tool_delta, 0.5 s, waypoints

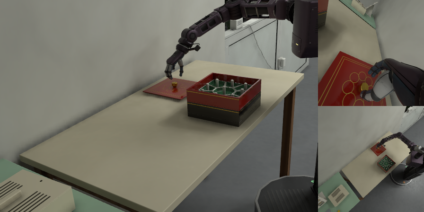R 35 597 1735, 0 100 -1, -87 0 -48, 43, tips 13 11 105, 19 67 106, 5 68 106, -8 33 55, -18 32 50. Base. Camera 673, -3 40 92, 100 8 0

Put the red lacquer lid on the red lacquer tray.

R488500513500499501500t500500500i500500500m500500500r500500500l500500500 B500500500
